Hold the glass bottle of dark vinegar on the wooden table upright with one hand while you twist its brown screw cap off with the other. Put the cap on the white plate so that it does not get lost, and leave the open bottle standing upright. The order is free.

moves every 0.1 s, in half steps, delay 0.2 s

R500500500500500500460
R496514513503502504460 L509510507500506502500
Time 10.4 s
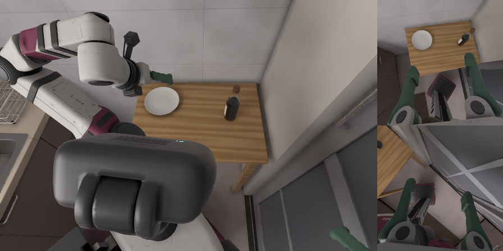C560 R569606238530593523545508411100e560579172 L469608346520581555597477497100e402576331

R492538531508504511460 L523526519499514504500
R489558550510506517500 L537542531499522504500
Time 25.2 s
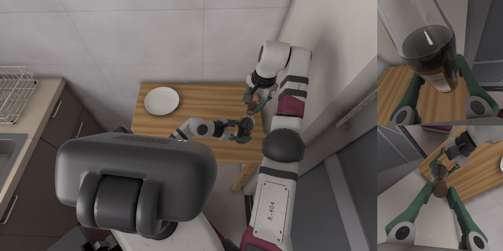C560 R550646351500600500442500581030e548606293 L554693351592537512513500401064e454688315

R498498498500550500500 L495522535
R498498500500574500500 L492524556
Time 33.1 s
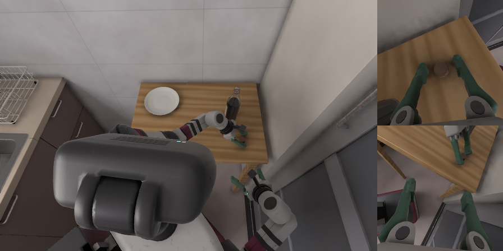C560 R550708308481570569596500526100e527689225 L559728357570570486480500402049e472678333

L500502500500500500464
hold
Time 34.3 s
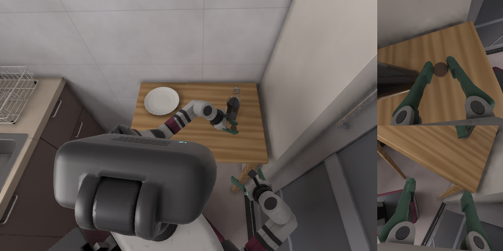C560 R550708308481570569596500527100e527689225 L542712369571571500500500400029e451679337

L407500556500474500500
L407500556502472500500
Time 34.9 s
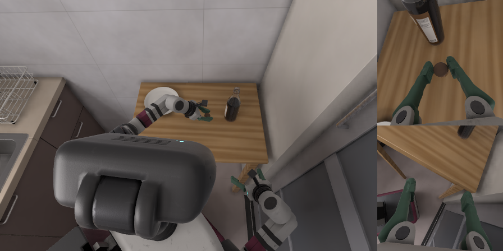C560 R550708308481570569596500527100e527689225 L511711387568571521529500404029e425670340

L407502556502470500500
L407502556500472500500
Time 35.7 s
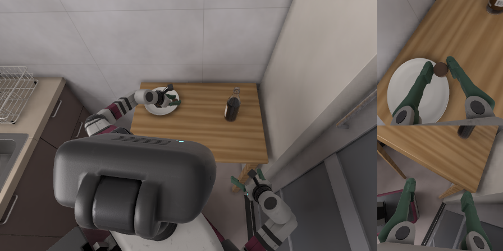C560 R550708308481570569596500527100e527689225 L472711411554571545564500423029e407657341

L435548540502482502500
L461558524502486502500
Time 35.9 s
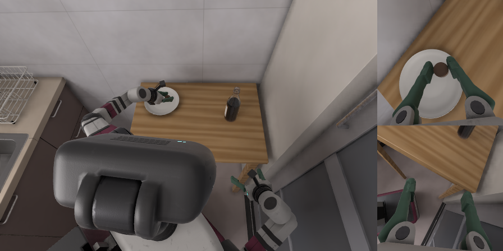C560 R550708308481570569596500527100e527689225 L459712418550571550572499430029e406656341

L485556510500490500500
L498544502500494500500
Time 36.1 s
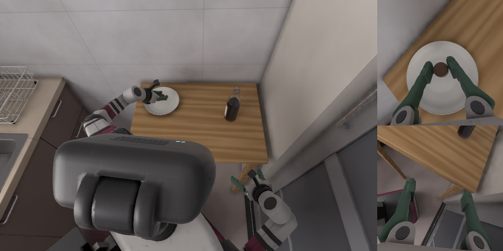C560 R550708308481570569596500527100e527689225 L453718422546571554576500435029e410660340

L502526500500496502523
L502512498
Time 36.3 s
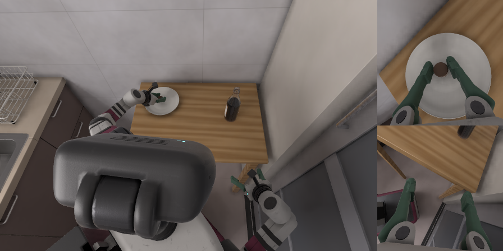C560 R550708308481570568596500527100e527689225 L452724423545571555578499437029e413663340

L500504498500500500500
hold
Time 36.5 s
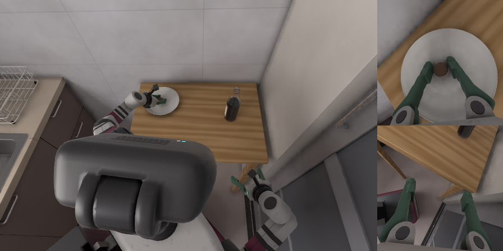C560 R550708308481570569596500526100e527689225 L452726423544571556579500438029e414664339

hold
L502500500
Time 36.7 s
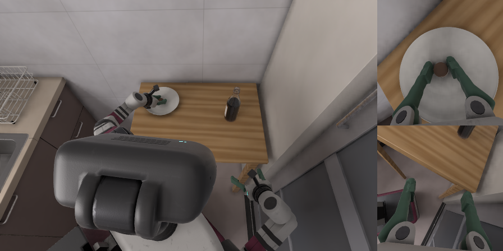C560 R550708308481570569596500526100e527689225 L452726423544571556579500438030e414664339

hold
hold
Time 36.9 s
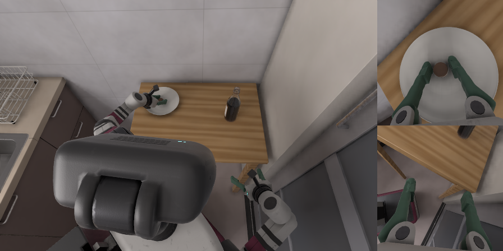C560 R550708308481570569596500526100e527689225 L452726423544571555579500438044e414664339

hold
hold
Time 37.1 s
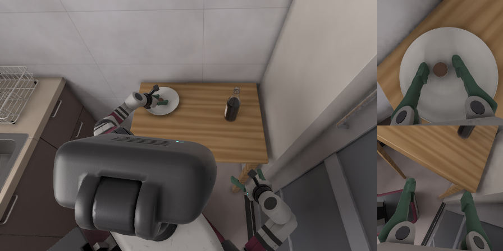C560 R550708308481570569596500527100e527689225 L452726423544571556579500438052e414664339

L493474493
L486444484500500500540
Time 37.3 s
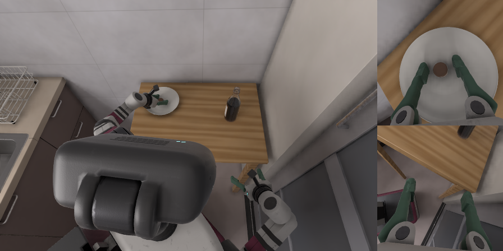C560 R550708308481570569596500527100e527689225 L452726423544571555579500438052e414664339

L478422475500500500540
L477412469500500500540
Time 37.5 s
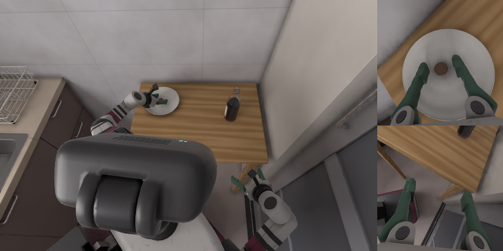C560 R550708308481570568596500527100e527689225 L451723422544571556579500438052e412663339

L479416469500502498540
L484430474500502498540
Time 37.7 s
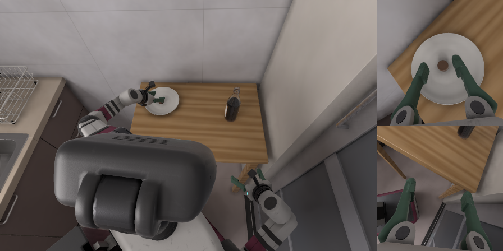C560 R550708308481570569596500527100e527689225 L447711418543571556579501439052e399650338

L494460487500500500540
L501488496500500500535
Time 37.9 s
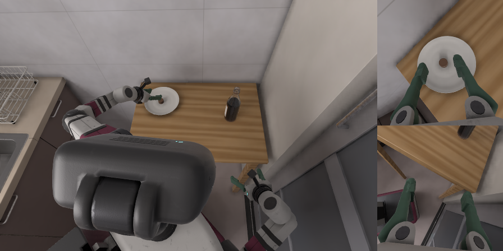C560 R550708308481570569596500527100e527689225 L445703415543571556579500438065e394640337

hold
hold
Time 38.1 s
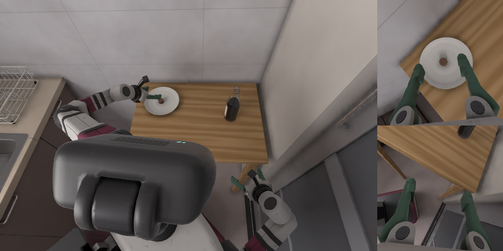C560 R550708308481570569596500527100e527689225 L445701414543571556579501438083e393638338

hold
hold
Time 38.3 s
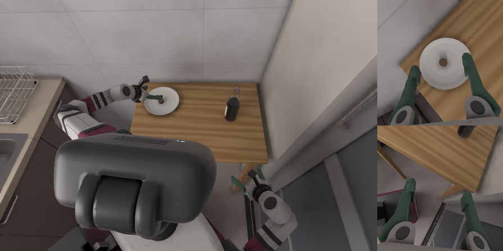C560 R550708308481570568596500526100e527689225 L446701415543571556579500438100e393638338

hold
hold
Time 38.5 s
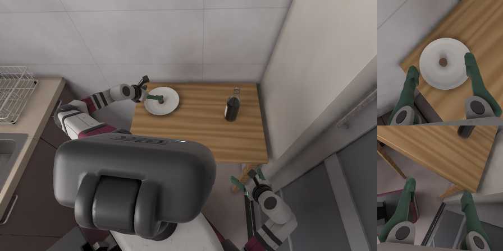C560 R550708308481570569596500526100e527689225 L445701415543571556579500438100e393638338

hold
hold
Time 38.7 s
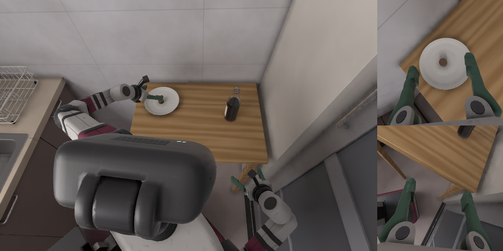C560 R550708308481570569596500526100e527689225 L446701415544571556579500438100e393638338

hold
hold
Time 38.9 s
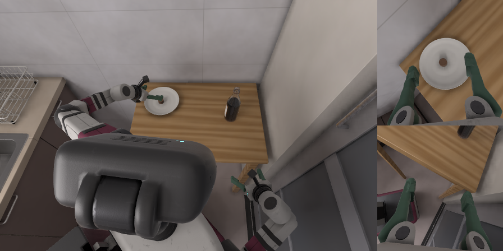C560 R550708308481570569596500526100e527689225 L446701415544571556579500438100e393638337

hold
hold
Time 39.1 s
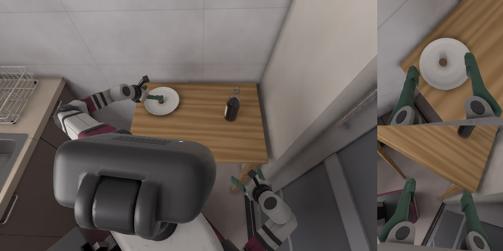C560 R550708308481570569596500526100e527689225 L446701415544571556579500438100e393638337

done
